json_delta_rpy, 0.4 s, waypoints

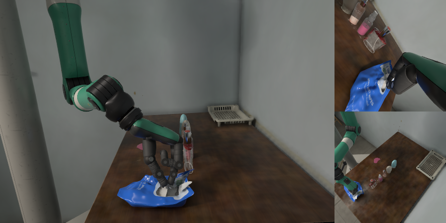R 66 -482 60, -17 -30 -94, 85 -53 2, 0, tips 22 47 152, 25 66 154, 9 56 79. Camera -293 -857 385, 68 69 -27, 70 -71 -5

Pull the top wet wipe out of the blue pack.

{"arm": {"position": {"x": 0.0, "y": 0.0, "z": 6.8}, "rotation": {"roll": -0.1, "pitch": 0.0, "yaw": 0.9}, "thumb": {"thumb_x": 0.9, "thumb_y": 6.9, "thumb_z": -2.0}, "index": {"index_x": 1.0, "index_y": -5.9, "index_z": -2.1}, "middle": {"middle_x": 0.0, "middle_y": 0.0, "middle_z": -0.1}}}
